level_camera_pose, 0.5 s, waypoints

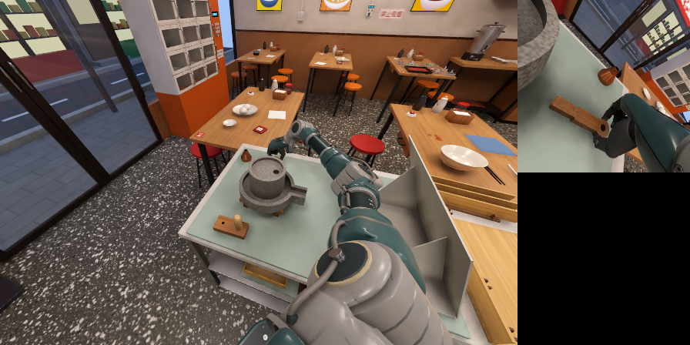R 86 560 677, 6 99 13, -92 1 39, 14, tips 16 27 124, 15 67 125, 6 43 71, -10 40 63, -21 39 57. Base. Head -42 44. Camera 1389, 0 70 72, 100 0 0
R521640419506599513408501539014t500500500i500500500m500500500r500500500l500500500 B500500500 E500500

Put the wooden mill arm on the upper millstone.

R521635419506599513408501539000t503532488i506468487m500500495r500501495l500501496
